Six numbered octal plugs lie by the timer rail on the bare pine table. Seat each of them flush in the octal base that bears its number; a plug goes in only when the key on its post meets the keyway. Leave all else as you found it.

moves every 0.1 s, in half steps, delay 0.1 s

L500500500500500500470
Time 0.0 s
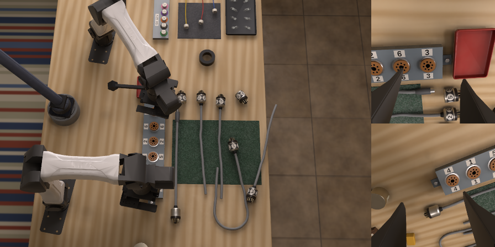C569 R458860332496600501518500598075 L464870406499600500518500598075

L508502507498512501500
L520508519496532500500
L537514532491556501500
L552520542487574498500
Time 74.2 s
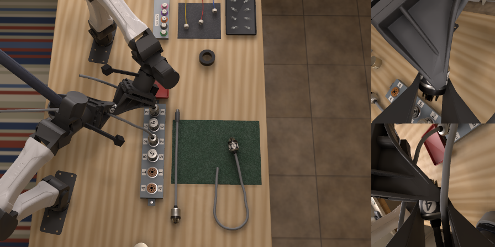C569 R447851389528573562472568432030 L442845389452553430459557571031

hold
L487492505499504505515
hold
L488492503
L491496501499502503500
R502496503 L505496509501500502500
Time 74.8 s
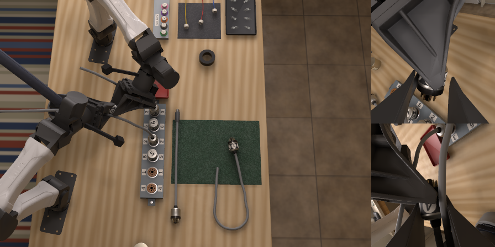C569 R447851389528574561471567432030 L442845389451552430459557571046

R500492504503498498500 L533494520502498499500
R501488506 L553492539501498497500
L561492557501498497500
R507494500503502501500 L540498576
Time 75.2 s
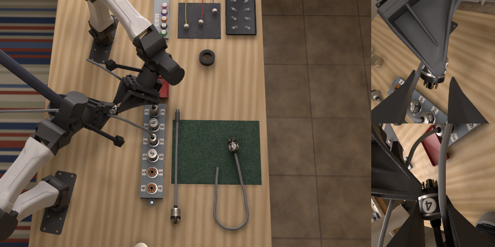C569 R447852389528574561471567432030 L449843394453553429460559570046

R519504493500506507500 L497502587
R533518481497514518500 L467502586503498501500
R543534466495522531500 L459500572
R548550447492528542500 L468498549
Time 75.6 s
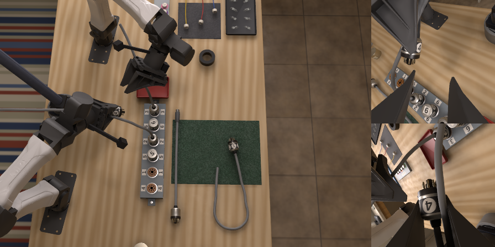C569 R451853387526577559462564433030 L449843410455554429460559570045

R548562431491534549500 L480500525
R548564419494540554500
R545560414501546557500
R545548414510550557500
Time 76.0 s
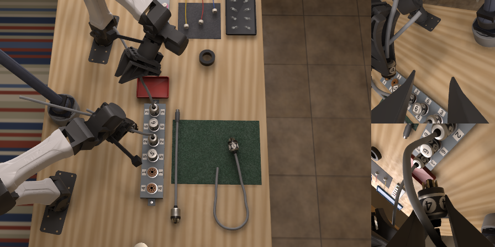C569 R460863375511584553430544444030 L446843414455554429461559570045

R544538412518552554500 L494500506
R542534409524556553500
R539530408528558548500
R538528406527556542500
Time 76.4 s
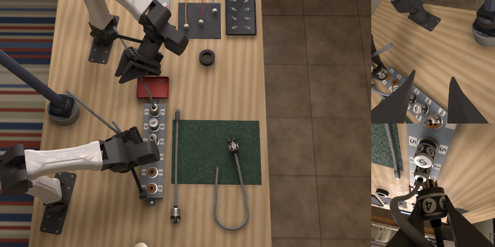C569 R466870360499577564404517478030 L446843414455554429461559570045

R538532402523554535500
R539544399509546523500
R538566397488532507500
R532572396
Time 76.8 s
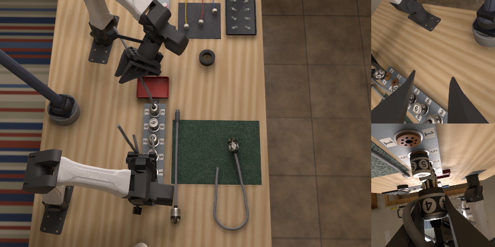C569 R468873357499551586401489505030 L446843414455554429461559570045

R532564396
R532554400456510488500
hold
hold
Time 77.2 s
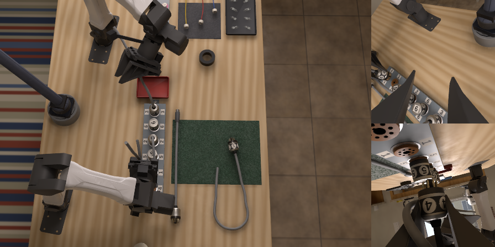C569 R468875357500548588401488507030 L446843414455554429461559570045

hold
R532536415459508489500
R528518433464508491500
R524496454472506491500
R520478475479502491500
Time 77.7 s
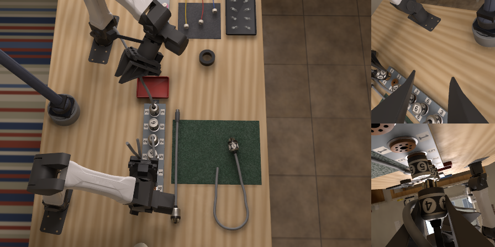C569 R468872358500547589401486507030 L446843414455554429461559570045

R513464495487500494500
R507456512492500493500
R509452527492502491500
R509448543492502491500
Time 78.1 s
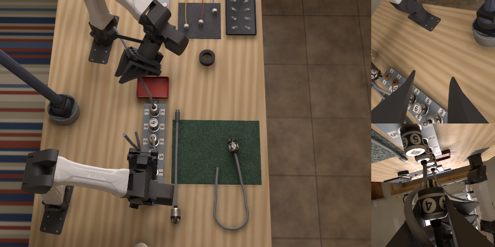C569 R469861363502546589401490507030 L446843414455554429461559570045

R508446551493504492500
R506446554493506492500
R507454563494508494500
R510462573494508497500
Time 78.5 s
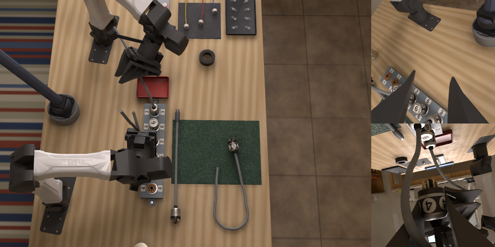C569 R470851374506548588401495510030 L446843414455554429461559570045

R511464579496508498500
R509462580500510496500
R505460569503510494500
R503458554505506493500
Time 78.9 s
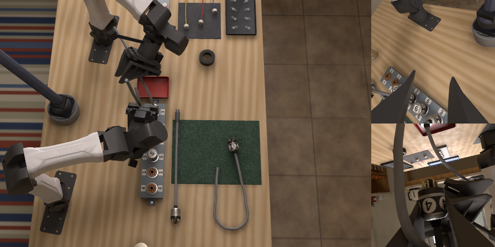C569 R472846388512550586401495516030 L446843414455554429461559570045

R502466531506502494500
hold
hold
hold
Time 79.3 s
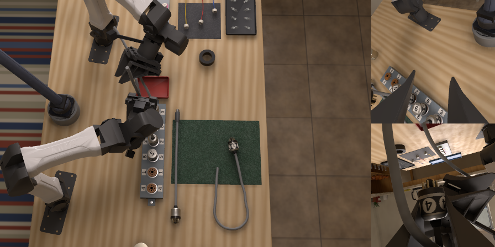C569 R471846391513550585402493518030 L446843414455554429461559570045

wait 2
R507458512508498491500
R508442514
R510424513511498491500
R507414512514498492500
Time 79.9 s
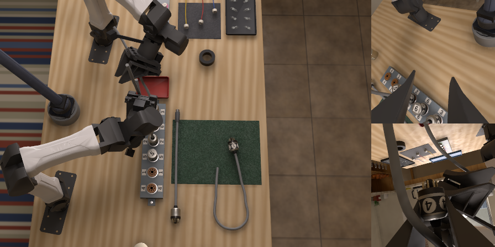C569 R472841391514549586402494519030 L446843414455554429461559570045

R504418511514496492500
R503434512513496495500
R502456511
hold
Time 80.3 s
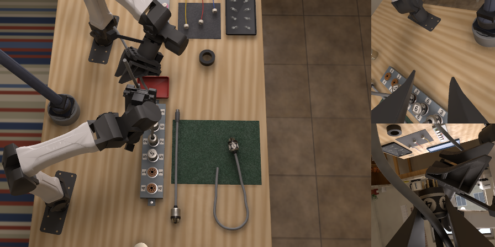C569 R472832392514546588402493519030 L446843414455554429461559570045

hold
hold
R502450508512498493500
R502420508516498491500
R502392508522498490500
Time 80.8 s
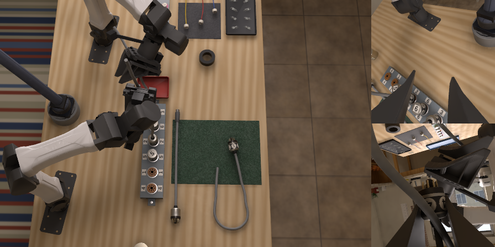C569 R473826392515543589402494519030 L446843414455554429460559570045

R501378502525498490500
R498380489526498492500
R498394473522498494500
R498434448511498498500
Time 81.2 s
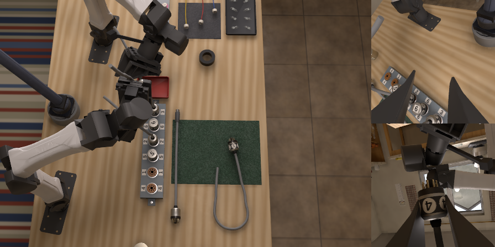C569 R473804390516528595402497518030 L446843414455554429460559570045

R496474426500498500500
R496496412497498495500
R498492413499498487500
R518478427501500469500
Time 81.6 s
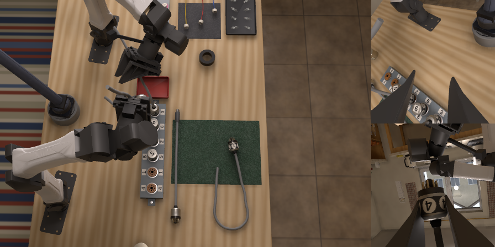C569 R473802374516529594402499517030 L446843414455554429460559570045

R535468449504500459500
R530474471504498467500
R515486489503498485500
R503494498
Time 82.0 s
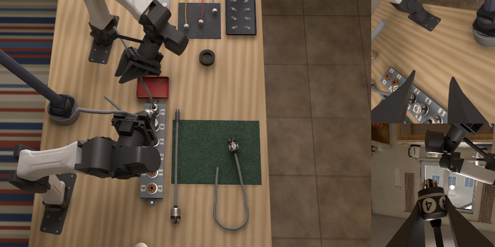C569 R478798368522525594403518517030 L446843414455554429460559570045

hold
hold
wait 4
R510522494497502502500 L527502507499496487500
R522550485493504504500 L562504508497490467500
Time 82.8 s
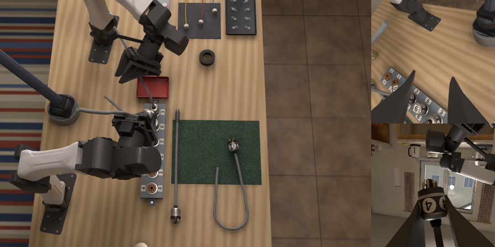C569 R478799367522525594403518518030 L447843414456554429461560570045

R531584473486506508500 L598502510498484448500
R533602465482506508500 L620498516497478439500
R526612462482506508500 L634490529503468445500
R518616459483504510500 L634482540510458457500
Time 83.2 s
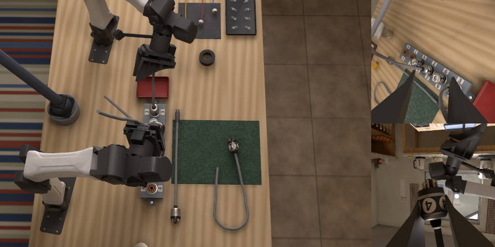C569 R484816362524536590403514520030 L467843416485562423476573564046

R508620458481502511500 L630472549513448467500
R499618459481500511500 L624466555510440473500
R486622460482498513500 L620460567508436477500
R477620460483496514500 L612454574504438479500
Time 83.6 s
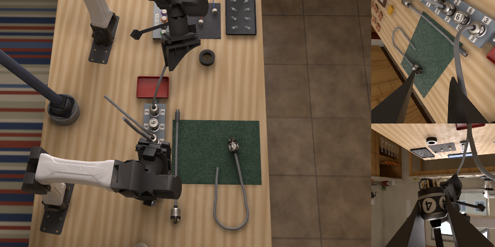C569 R485840354521549584402508520030 L491838425525567430468574559046

R467618463483494514500 L607444581502438480500
R459616466484494516500 L598440582501440478500
R454616469486492515500 L578442575500450479500
R454612473489492513500 L556450560499462482500
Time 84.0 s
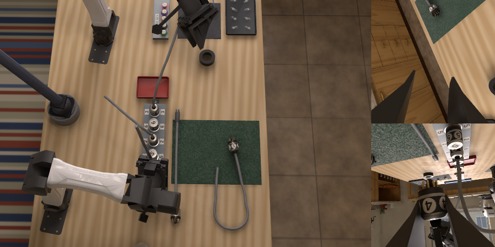C569 R478863347512561578401499516030 L512829440558563448457578545046

R468598481493494508500 L531466538498478489500
R483576491496498505500
R496546498
hold
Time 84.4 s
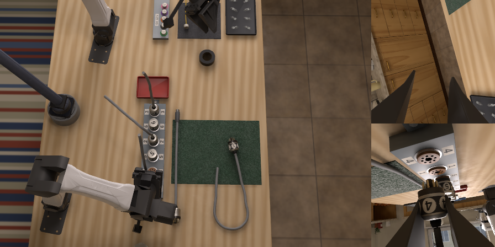C569 R472881344506565576401494512030 L517824446567559455455580539046

hold
hold
hold
hold
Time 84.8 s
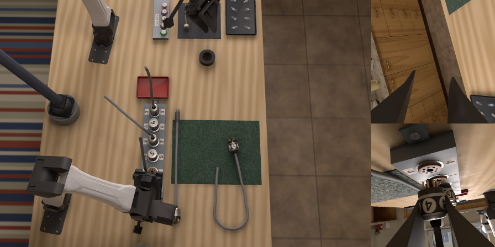C569 R472882344506565576401494513030 L517824446567559455455580539046

hold
hold
hold
hold
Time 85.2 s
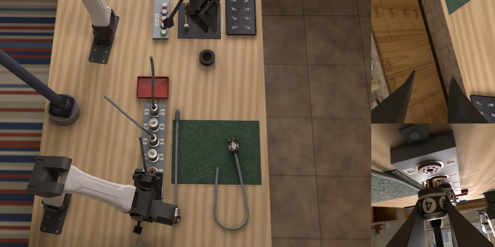C569 R472882344506565576401494513030 L517824446567559455455580539046

hold
hold
hold
hold
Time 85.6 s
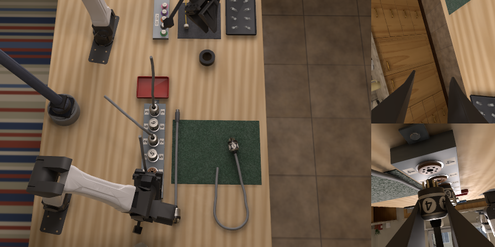C569 R472882344506565576401494513030 L517824446567559455455580539046

hold
hold
R498510501501502502500
R495518503500504504500
